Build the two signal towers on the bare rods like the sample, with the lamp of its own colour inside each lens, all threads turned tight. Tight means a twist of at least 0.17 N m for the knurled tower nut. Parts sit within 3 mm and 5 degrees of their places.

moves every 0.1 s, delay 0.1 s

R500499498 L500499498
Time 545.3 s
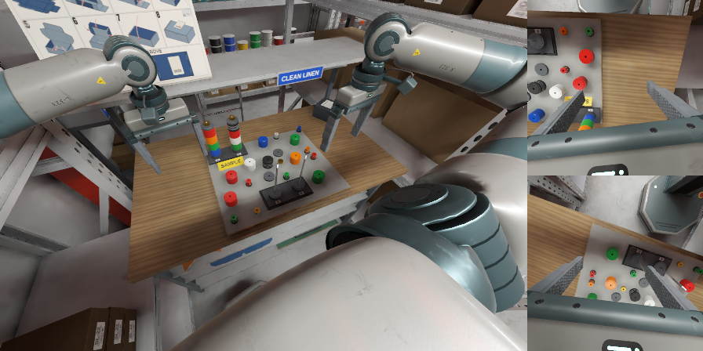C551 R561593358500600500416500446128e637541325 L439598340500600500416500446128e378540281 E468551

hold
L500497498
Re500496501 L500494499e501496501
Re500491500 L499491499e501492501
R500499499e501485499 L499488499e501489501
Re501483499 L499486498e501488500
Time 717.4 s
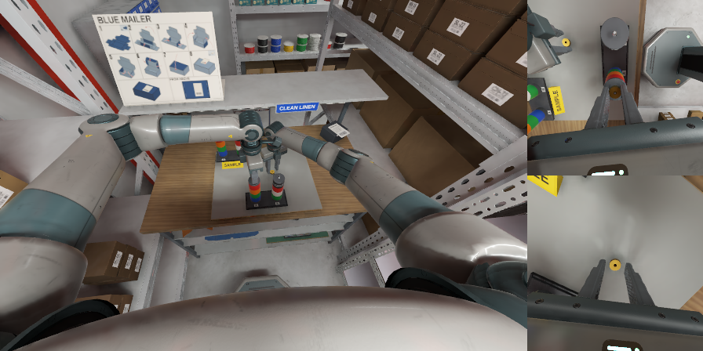C554 R512691395500600500588500547040e567605331 L490650352500600500515500401022e409573328 E495554

L501499498500569500500
L501499498500569500500
L501499498500569500500
L500499498500569500500
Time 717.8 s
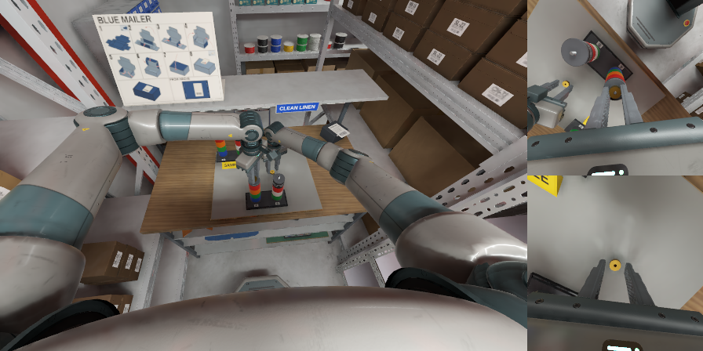C554 R512691394500600500588500547040e567605331 L491650351500600500433500426022e410568329 E495554

L500498498500569500500
L500498498500569500500
L500498498500569500500
L500498498500569500500
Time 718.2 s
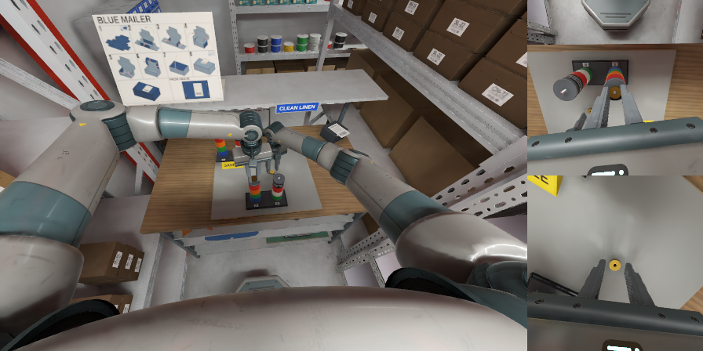C554 R512691394500600500588500547040e567605331 L490650351500600500400500495022e410565330 E495554

L500498498500569500500
L500498498500569500500
L500498498500569500500
L500498498500557500500
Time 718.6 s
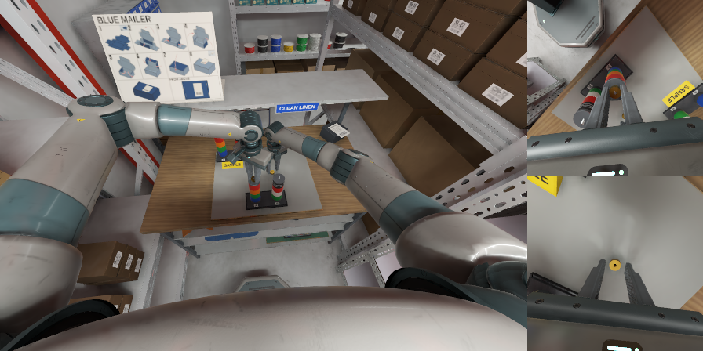C554 R512691394500600500588500547040e567605331 L491650351500600500420500560022e410563330 E495554

L500498498500536500500
hold
hold
hold
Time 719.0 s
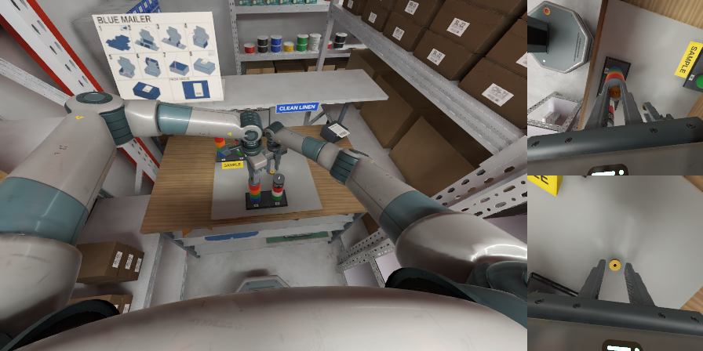C554 R512691394500600500588500547040e567605331 L491650351500600500450500587022e411561330 E495554

hold
L500498498500500500512
hold
hold
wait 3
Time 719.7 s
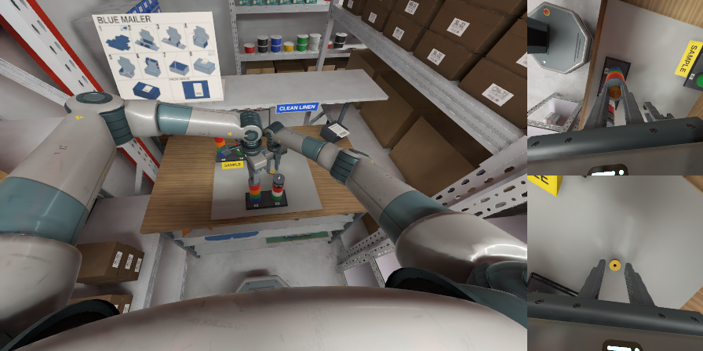C554 R512691394500600500588500547040e567605331 L491650351500600500451500587034e411561330 E495554

L499500499500496500500
L499500500500477500500e500500500
L499500499500455500500
L500499499500439500500
